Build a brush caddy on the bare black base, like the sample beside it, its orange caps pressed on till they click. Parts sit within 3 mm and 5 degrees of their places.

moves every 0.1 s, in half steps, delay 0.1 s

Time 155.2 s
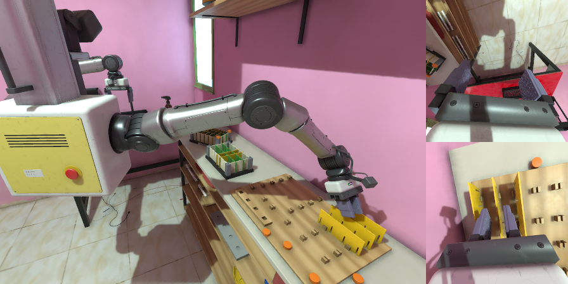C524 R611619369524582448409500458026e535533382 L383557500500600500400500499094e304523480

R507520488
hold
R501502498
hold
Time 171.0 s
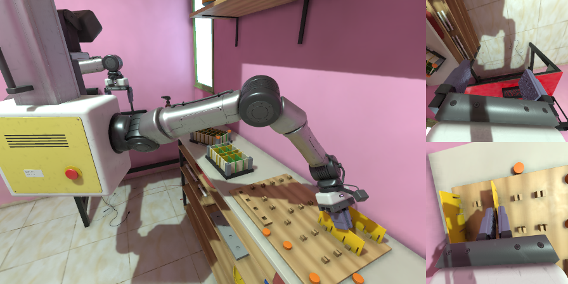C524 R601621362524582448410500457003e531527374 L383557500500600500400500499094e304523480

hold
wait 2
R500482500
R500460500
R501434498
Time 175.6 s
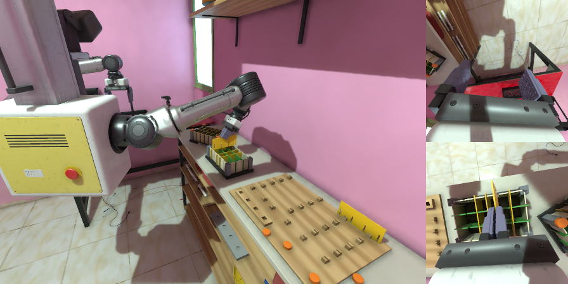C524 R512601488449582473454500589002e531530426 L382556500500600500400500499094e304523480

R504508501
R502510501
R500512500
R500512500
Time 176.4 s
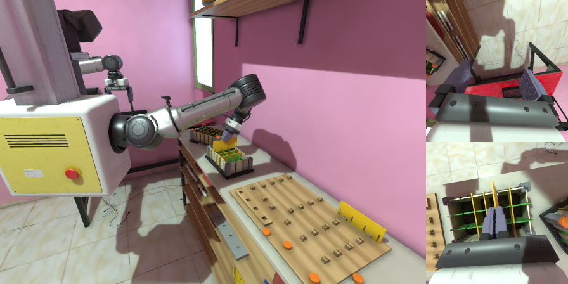C524 R513606488448582475455499589002e532532427 L383557500500600500400500499094e304523480

R500512500
R500512500
R500512500
R500512500
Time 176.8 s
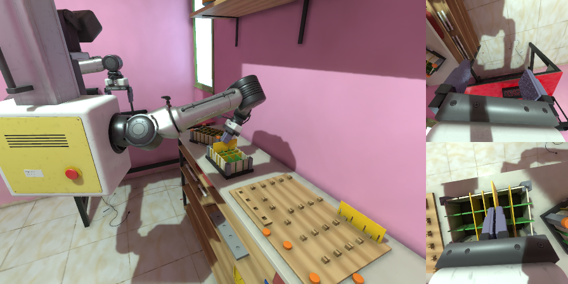C524 R513608488448582475455499589002e532533427 L383557500500600500400500499094e304523480

R500510500
R500510500
R500512500
R500512500
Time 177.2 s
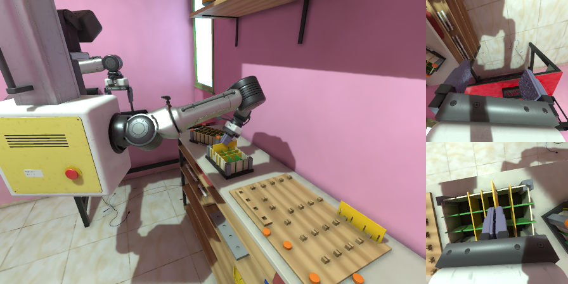C524 R513610488448582475455499589002e532534428 L383557500500600500400500499094e304523480

R500510500
R500510500
R502512501
R502512501
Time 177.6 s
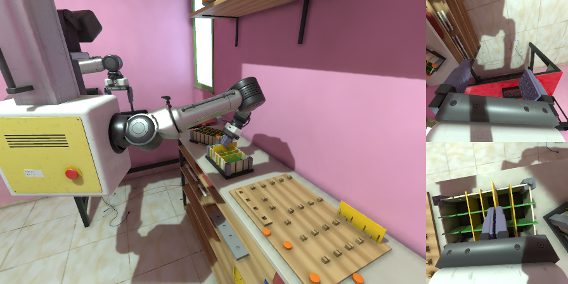C524 R513613488448582475455499589002e532535429 L383557500500600500400500499094e304523480

R500512500
R500512500
R500512500
R500510500
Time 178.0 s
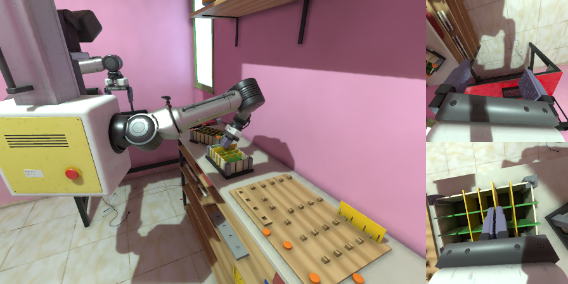C524 R513615488448582475455499589002e532536430 L383557500500600500400500499094e304523480

R500510500
R500512500
R500512500
R500510500
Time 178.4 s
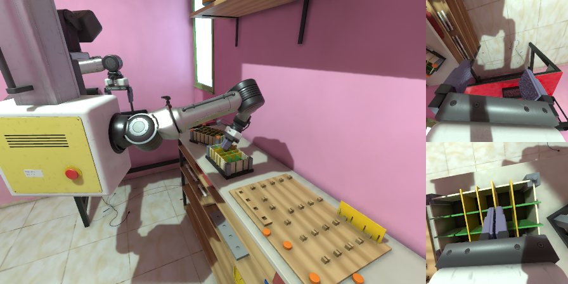C524 R513617488448582475455499589002e532537431 L383557500500600500400500499094e304523480

R500510500
R500510500
R500508500
hold
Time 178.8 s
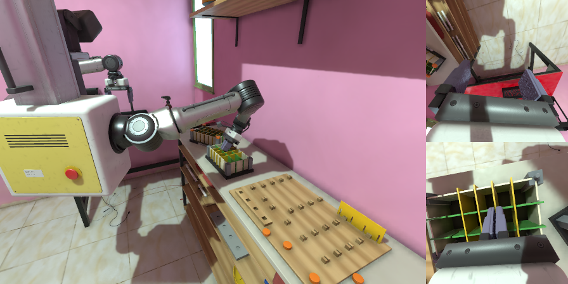C524 R513619488448582475455499589002e531538431 L383557500500600500400500499094e304523480

hold
R500502500500500500512
hold
hold
hold
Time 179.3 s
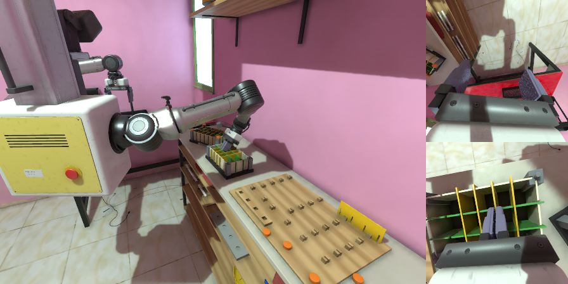C524 R513620488448582475455499589007e531538432 L383557500500600500400500499094e304523480

hold
hold
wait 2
R500480500
R500458500
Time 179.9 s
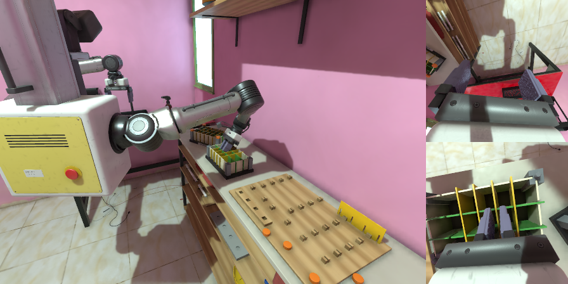C524 R513620488448582475455499589014e531537431 L383557500500600500400500499094e304523480

R501432498e502472475
R506422491500498500512e501468470
R523436475500490500500
R542460454500482500500
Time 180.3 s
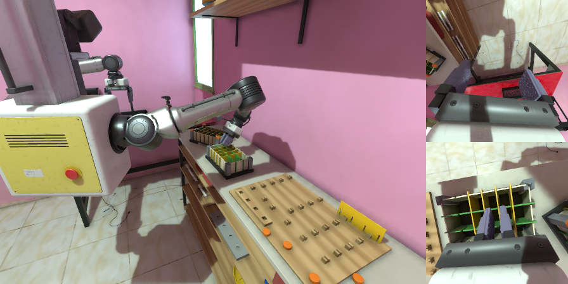C524 R514606487449582474454499589014e532532425 L383557500500600500400500499094e304523480

R562484432498474499500
R573496420498468499500e515512446
R581502412497464501500e511506451
R583500411500464500500e505490455
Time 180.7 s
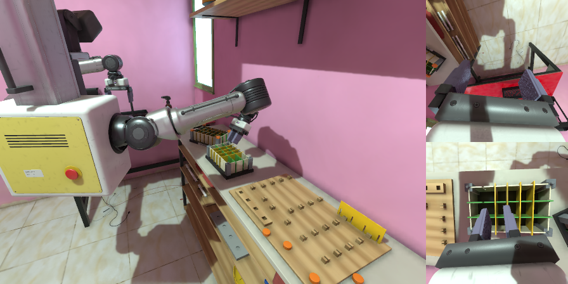C524 R527603473455582465438499579026e535534414 L383557500500600500400500499094e304523480

R583500411500464500500e499478461
R585500411498464499500e494470467
R585502411498464499500e493470474
R585500411498464499500e491468475
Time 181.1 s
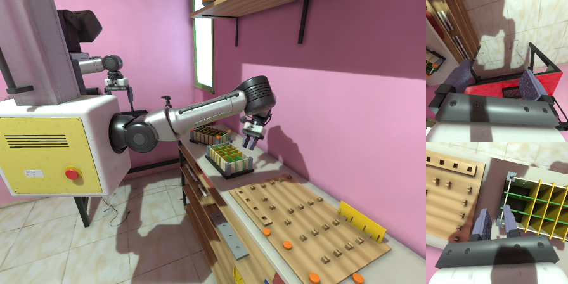C524 R544603456464582455421499561026e535529406 L383557500500600500400500499094e304523480

R585500411499466497500
R585500411499466497500
R587498412501464498500
R587500412500464500500
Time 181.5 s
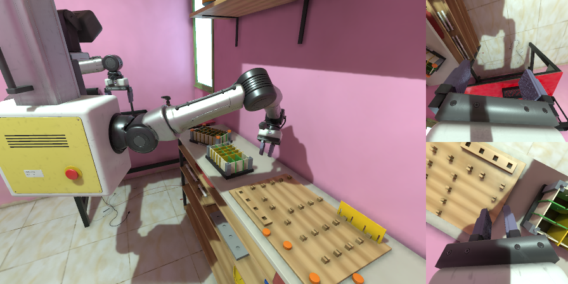C524 R559603440475582449410500544026e534525403 L383557500500600500400500499094e304523480

R586498414498464499500
R585500413499464497500
R585500413499464497500
R586498414501464498500
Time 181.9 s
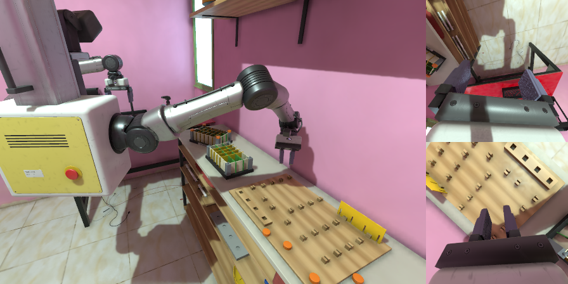C524 R578603420490582444401500517026e533523397 L383556500500600500400500499094e304523480

R586498414501464498500e500498485
R586498414501464498500e500500485
R586498414499464497500
R586498414499464497500
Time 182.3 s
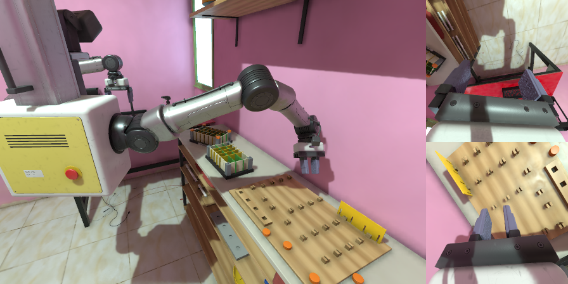C524 R595603403504582443400500493026e533524393 L383556500500600500400500499094e304523480

R586500416499464497500
R585500418500464500500
R577502427500466500500
R563508439499468497500
